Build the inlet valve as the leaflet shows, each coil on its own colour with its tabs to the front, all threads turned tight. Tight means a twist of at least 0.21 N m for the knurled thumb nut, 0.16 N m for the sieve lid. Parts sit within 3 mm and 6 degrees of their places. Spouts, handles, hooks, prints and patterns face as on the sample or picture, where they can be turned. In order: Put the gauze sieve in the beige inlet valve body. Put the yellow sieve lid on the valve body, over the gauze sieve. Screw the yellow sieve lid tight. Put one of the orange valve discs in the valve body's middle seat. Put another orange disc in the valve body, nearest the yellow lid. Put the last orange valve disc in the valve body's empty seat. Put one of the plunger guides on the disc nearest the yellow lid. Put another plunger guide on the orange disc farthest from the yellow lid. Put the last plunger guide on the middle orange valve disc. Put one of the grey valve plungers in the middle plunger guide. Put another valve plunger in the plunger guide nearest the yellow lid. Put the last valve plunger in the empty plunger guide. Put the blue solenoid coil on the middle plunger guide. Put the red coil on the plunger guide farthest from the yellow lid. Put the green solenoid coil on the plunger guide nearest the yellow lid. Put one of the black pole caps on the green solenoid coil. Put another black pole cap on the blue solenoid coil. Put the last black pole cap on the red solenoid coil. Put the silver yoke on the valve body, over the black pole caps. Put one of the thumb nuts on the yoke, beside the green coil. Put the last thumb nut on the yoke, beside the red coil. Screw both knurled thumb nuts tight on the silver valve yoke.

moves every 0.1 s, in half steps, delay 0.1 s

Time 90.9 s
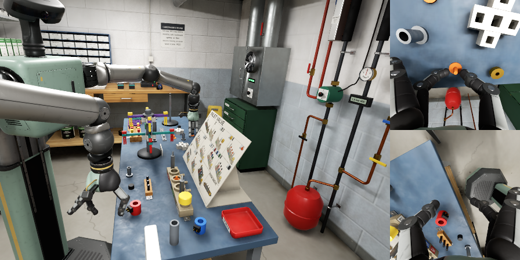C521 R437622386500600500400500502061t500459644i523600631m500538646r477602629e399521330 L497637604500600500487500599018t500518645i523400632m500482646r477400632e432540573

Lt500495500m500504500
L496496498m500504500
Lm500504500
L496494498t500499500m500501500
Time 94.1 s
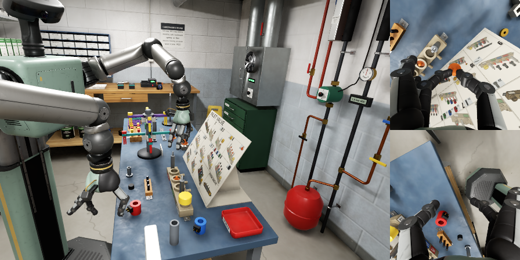C521 R437622386500600500400500502061t500459644i523600631m500538646r477602629e399521330 L490602481508600503554493584003t500510644i523421645m500489645r477421645e444505537

L492504394499512498500
L492510397499512498500
L490522398499512498500
L493536405501510497500
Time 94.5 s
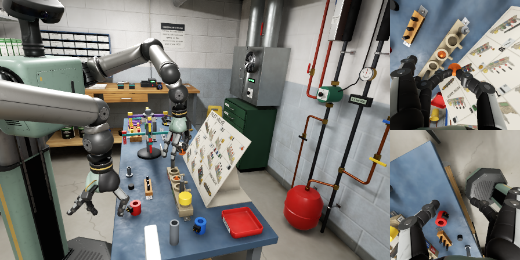C521 R437622386500600500400500502061t500459644i523600631m500538646r477602629e399521330 L489603458509600502562493578003t500510644i523421645m500489645r477421645e447507518

L495560421501508497500
L497576438499506498500
L497574464500506500500
L499560487499506498500
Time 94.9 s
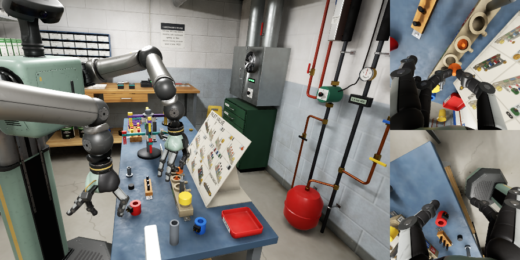C521 R437622386500600500400500502061t500459644i523600631m500538646r477602629e399521330 L488618438510600502567492574003t500510644i523421645m500489645r477421645e449518497

L497536499
hold
hold
hold
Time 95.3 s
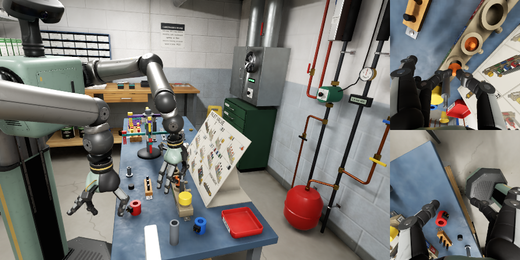C521 R437622386500600500400500502061t500459644i523600631m500538646r477602629e399521330 L488624438510599502569491572003t500510644i523421645m500489645r477421645e450521497

L502506503
L504514507
L504516507
L499510503
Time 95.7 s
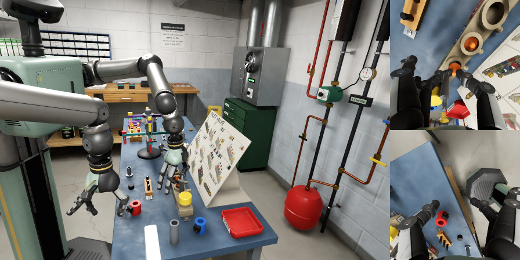C521 R436622386500600500400500502061t500459644i523600631m500538646r477602629e399521330 L489626438511599502569491572003t500510644i523421645m500489645r477421645e450523497

L493506500
L493502500499500503500
L499502503494500513500
L505504504489500521500
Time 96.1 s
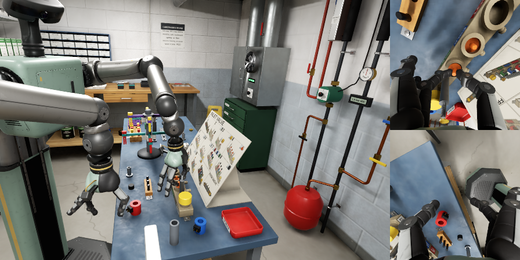C521 R436622386500600500400500502061t500459644i523600631m500538646r477602629e399521330 L488628438510600502569492572003t500510644i523421645m500489645r477421645e450524497

L503504505492500514500
L499500503
hold
hold
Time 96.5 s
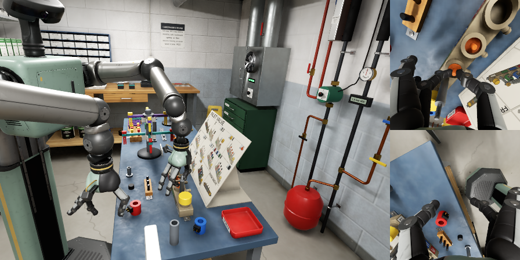C521 R437622386500600500400500502061t500459644i523600631m500538646r477602629e399521330 L489629438500600497569502572003t500510643i523421645m500489645r477421645e451526498

Lt500487494i500501500m500523489r500501500
L499502503t500495498m500508497
Lt500501500i500499500m500501500r500499500
L497498502i500499500m500499500r500499500
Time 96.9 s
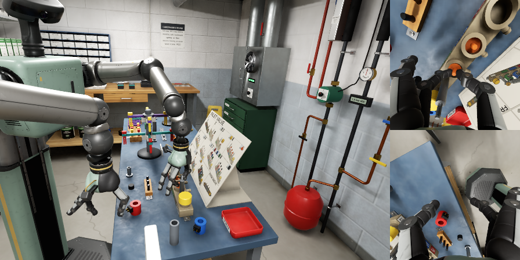C521 R437622386500600500400500502061t500459644i523600631m500538646r477602629e399521330 L489629438500600497569502572005t500510644i523422645m500488646r477422645e451527498

L497492502t500501500
L498486504m500500499
L499470506t500503499m500498499
L500454512500498500500t500509500i500492496m500493500r500492496
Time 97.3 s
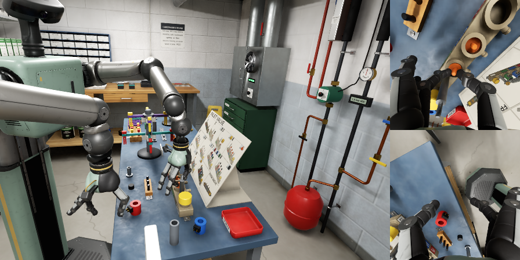C521 R437622386500600500400500502061t500459644i523600631m500538646r477602629e399521330 L489628438500600497569502572008t500512644i523421645m500486646r477421645e450526498

L506448543500494500500t500514500i500487492m500488500r500487492
L514450579501490502500t500512501i500483489m500491501r500483489
L517456598501484502500i500485489r500485489
L517458603503480501500i500489492r500489492e497470570
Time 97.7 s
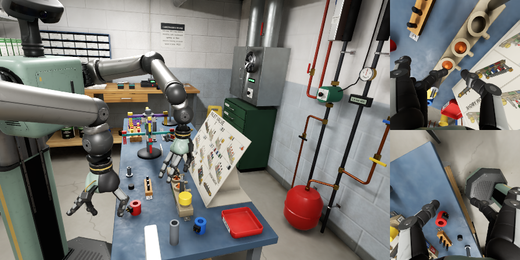C521 R436622386500600500400500502061t500459644i523600631m500538646r477602629e399521330 L491618447500600498566502575028t500522644i523410639m500477646r477410639e451519507

L519460601503480501500i500493494r500493494
L517460598503482501500
L514466583503488501500i500499499r500499499
L510474565503494501500i500496496r500496496
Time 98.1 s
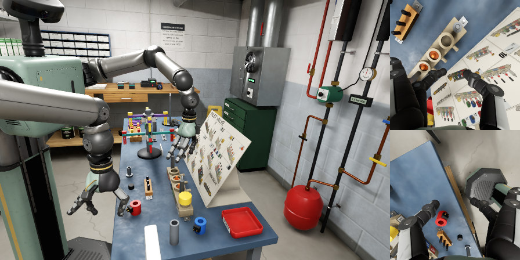C521 R437622386500600500400500502061t500459644i523600631m500538646r477602629e399521330 L496609469500600499554501584032t500526645i523400631m500476646r477400631e449513524

L506486536i500496496r500496496
L501494513
Li500497498r500497498
Li500498498r500498498
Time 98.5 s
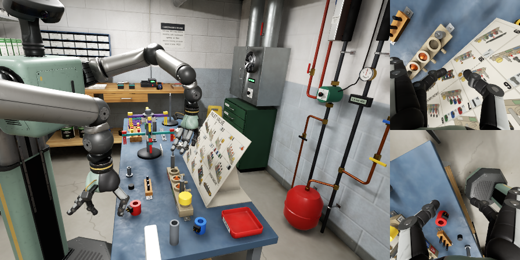C521 R437622386500600500400500502061t500459644i523600631m500538646r477602629e399521330 L497605478500600500552500585032t500526645i523401632m500476646r477401632e448511529

Li500496497r500496497
Li500498498r500498498
B500500505
B501499518
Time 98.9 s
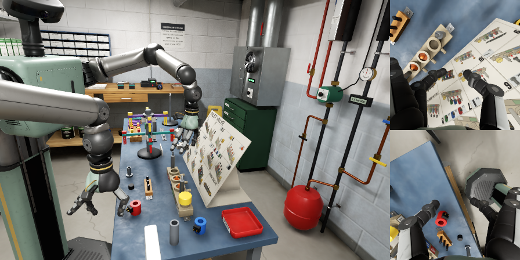C521 R437622386500600500400500502061t500459644i523600631m500538646r477602629e399521330 L497605478500600500552500585032t500526645i523397629m500476646r477397629e448511529

Li500498498r500498498 B501497536
Lr500497497 B501496550
B502497557
B502497553
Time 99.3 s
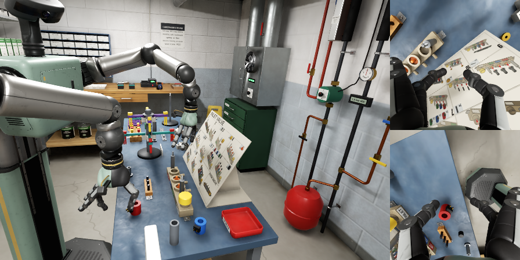C521 R444622394500600501400500492061t500459644i523600631m500538646r477602629e411521335 L495605492499600500543500590032t500526645i523400631m500476646r477400631e441511538

B501497542
Li500497497 B501498525
hold
hold
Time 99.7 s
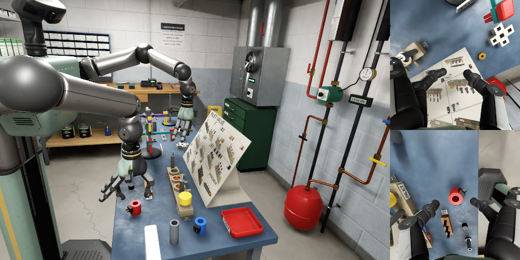C521 R452622408500600500402500480061t500459644i523600631m500538646r477602629e428521344 L490606511500600500531500595032t500526645i523400631m500476646r477400631e431511550

hold
hold
hold
L500478514
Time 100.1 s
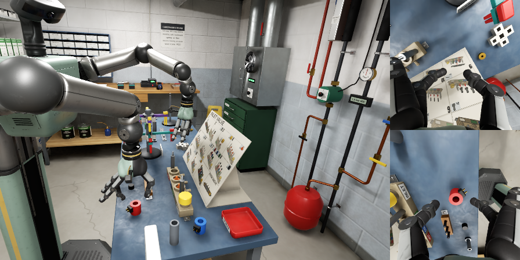C521 R452622407500600500402500480061t500459644i523600631m500538646r477602629e428521344 L490605510500600500531500595032t500526645i523400631m500476646r477400631e431511549

L503462531e488472503
L511470562e485472510
L514490590e487490520
L518506607500498500500e489510531
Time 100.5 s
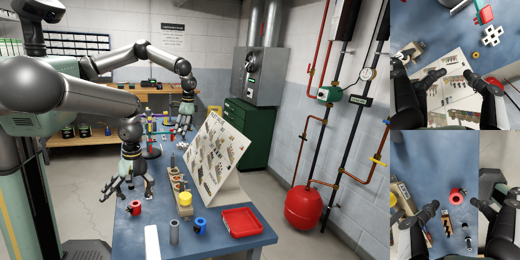C521 R452622407500600500402500480061t500459644i523600631m500538646r477602629e428521344 L492600520500600500531500595032t500526645i523400631m500476647r477400631e427506553

L513514610e491520534
L503518609500498500500
L492516607499498498500
L476516605499498498500
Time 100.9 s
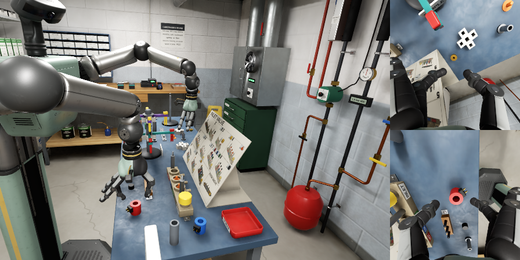C521 R452622407500600500402500480061t500459644i523600631m500538646r477602629e428521344 L495604544499600500530500595032t500526645i523400631m500476646r477400631e423510563

L463516599
L448516594502498499500
L435516588
L429520582500498500500
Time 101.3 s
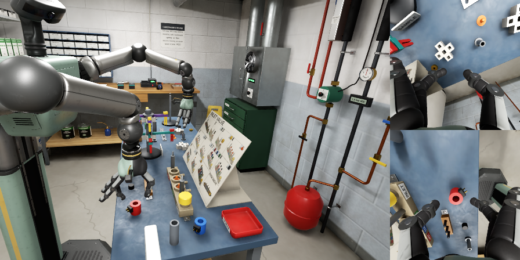C521 R452622407500600500402500480061t500459644i523600631m500538646r477602629e427521344 L486607566500600500529500596032t500526645i523400631m500476647r477400631e412512577

L431524579
L439544569
L448564556500498500500e468550539
L467570535e481552526
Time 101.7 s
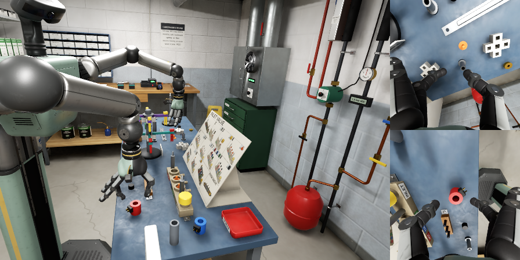C521 R452622407500600500402500480061t500459644i523600631m500538646r477602629e428521344 L472616583500600500528500596032t500526645i523400631m500476647r477400631e401519589

L484562515e499550513
L495534503
hold
hold
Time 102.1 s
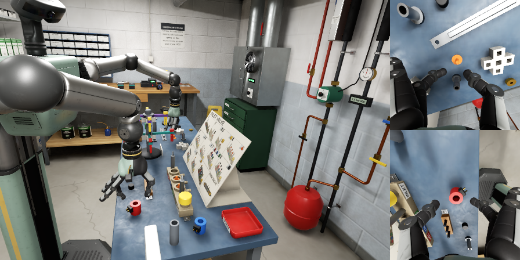C521 R452622408500600500402500480061t500459644i523600631m500538646r477602629e428520344 L469627587500600500527500596032t500526645i523400631m500476646r477400631e400525591

hold
hold
hold
L498498497
L499498494
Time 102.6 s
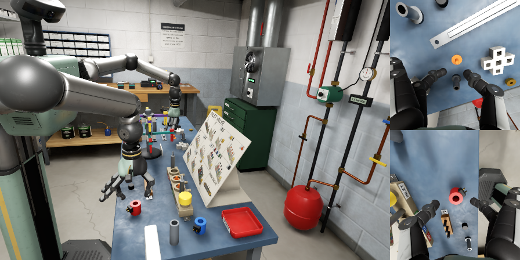C521 R452622408500600500402500480061t500459644i523600631m500538646r477602629e428520344 L468627587500600500527500596032t500526645i523400631m500476647r477400631e400525591

hold
hold
L497498499
hold
L497504502t500497500i500498498m500503500r500498498
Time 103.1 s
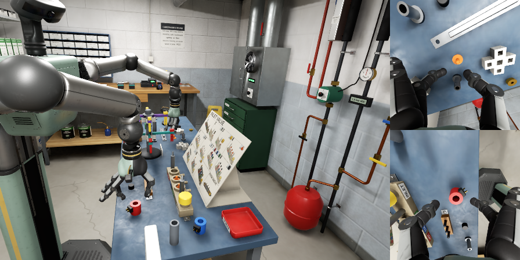C521 R452622408500600500402500480061t500459644i523600631m500538646r477602629e428520344 L469627586500600500527500596032t500526645i523400631m500476647r477400631e400525591

L493512507t500496500m500505500
L492526510
L494538506t500496500m500505500e510528496
L498542501t500496500m500505500e513532494
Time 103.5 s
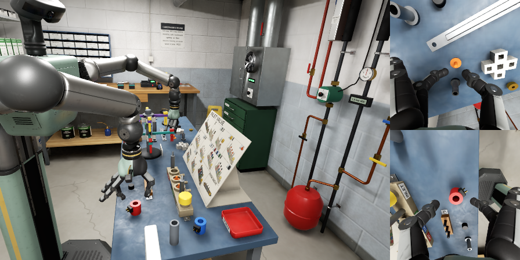C521 R452622408500600500402500480061t500459644i523600631m500538646r477602629e428521344 L468632588500600500527500596024t500522645i523400632m500480647r477400632e400529591

L497534499t500496500m500505500e511526495
L499518498t500496500m500505500
L497508499t500496500m500505500
Lt500496500m500505500
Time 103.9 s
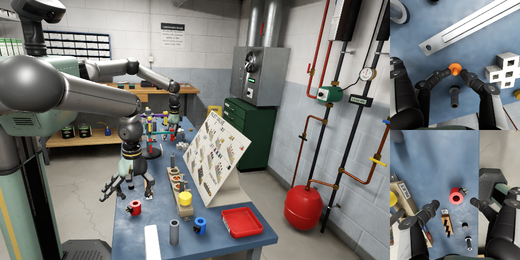C521 R452622408500600500402500480061t500459644i523600631m500538646r477602629e428521344 L468638588500600500527500596014t500518644i523400632m500486647r477400632e401532591

Lt500496500m500504500
Lt500496500
Lt500496500
L498486497t500497499m500507497
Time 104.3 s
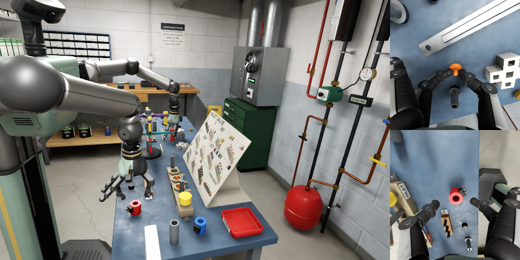C521 R452622407500600500402500480061t500459644i523600631m500538646r477602629e428521344 L468638588500600500527500596008t500515645i523400632m500489647r477400632e401532591

L500466496t500489495i500500499m500520490r500500499
L509442485t500483491i500503503m500530483r500503502
L523426469501502502500i500506504m500527485r500506504
L535416454501504502500t500484492i500506504m500526486r500505504e536456468
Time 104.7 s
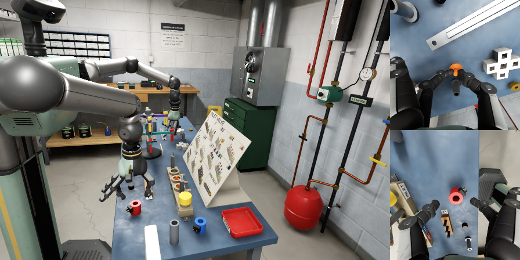C521 R452622408500600500402500480061t500459644i523600631m500538646r477602629e428521344 L469629586500600500527500596004t500513644i523403635m500492646r477405636e400530591

L541414446503504501500t500485493i500506504m500525487r500503502e544454461
L545416436503504501500i500507504e548456453
L543424430501504502500i500507504r500501501e551460446
L541432422502504503500i500507504m500524487r500503502e552456436
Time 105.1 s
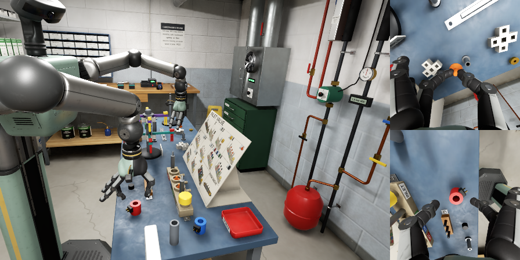C521 R452622407500600500402500480061t500459644i523600631m500538646r477602629e428521344 L480609571499600501531499595003t500513644i523413640m500491646r477410639e410518581

L539442416502506503500t500486494i500507504r500504502e553452427
L537454406503506501500i500507504m500523488r500502501e550462426
L534468400503506501500t500487494r500502501e549476427
L528482398501508502500m500522488r500503502e547478421
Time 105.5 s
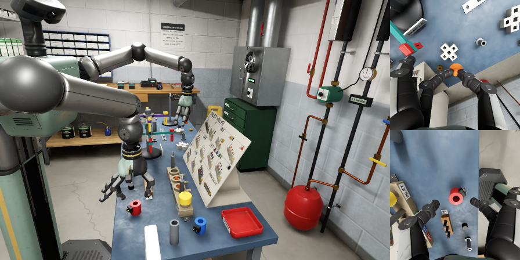C521 R452622407500600500402500480061t500459644i523600631m500538646r477602629e428521344 L489599551498600503535498594004t500513644i523420644m500491646r477414641e420509566

L524492395501508502500m500522489e545484417
L521496395503508501500
L520502393503508501500
L516508393501508502500m500521489r500499499
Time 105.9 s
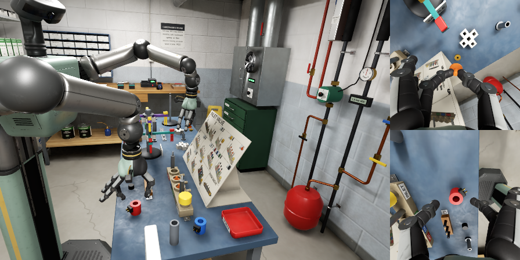C521 R452622407500600500402500480061t500459644i523600631m500538646r477602629e428521344 L494598530497600505540497591004t500513644i523421645m500491646r477416643e427507554

L513512393501508502500
L509514395503508501500t500488494r500499499
L506520393503508501500t500488495r500502501e526518403
L500526394503506501500r500503501e518512401
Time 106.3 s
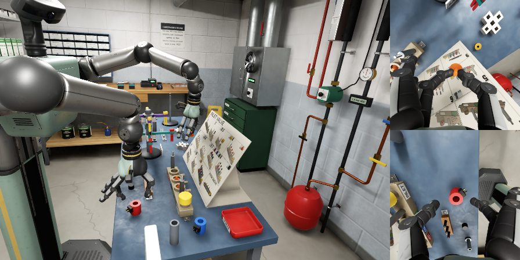C521 R452622407500600500402500480061t500459644i523600631m500538646r477602629e428521344 L498602506496600507546496589004t500513644i523421645m500491646r477416642e434510536

L495530399503506501500e512518410
L486534403r500503501e510528423
L473542408500504500500r500504501
L458552418500504500500
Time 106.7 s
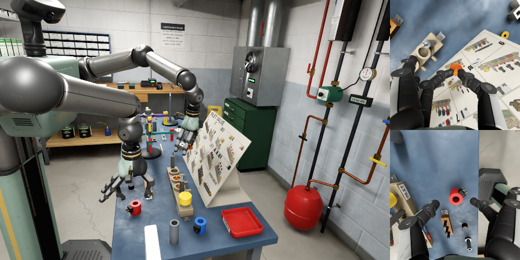C521 R452622407500600500402500480061t500459644i523600631m500538646r477602629e428521344 L496609483495600509549495587004t500513644i523421645m500491646r477420644e437513516

L443554432500504500500
L440552446500504500500
L447546460
L463530476500502500500
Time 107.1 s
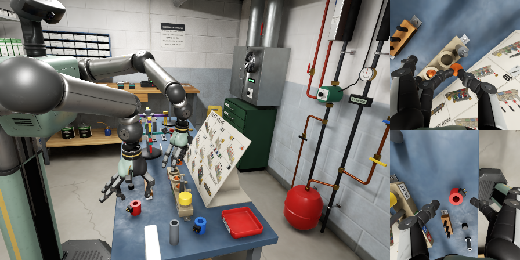C521 R452622407500600500402500480061t500459644i523600631m500538646r477602629e428521344 L485621468495599509552494585004t500513644i523421645m500491646r477423645e439519511

L483512492m500520490
L496500500
hold
hold
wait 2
